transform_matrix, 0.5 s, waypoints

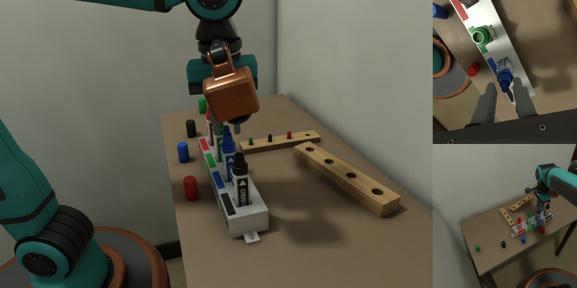R 452 -210 157, 0 0 -100, 91 -40 0, 26. Camera 266 -667 402, 29 82 -49, 92 -38 -9
matrix: 0.404 0.915 -0.002 0.452 0.915 -0.404 -0.002 -0.210 -0.003 -0.001 -1.000 0.157; gripper: 0.026

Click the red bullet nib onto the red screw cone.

matrix: 0.405 0.915 -0.002 0.471 0.915 -0.405 -0.001 -0.199 -0.002 -0.001 -1.000 0.185; gripper: 0.029
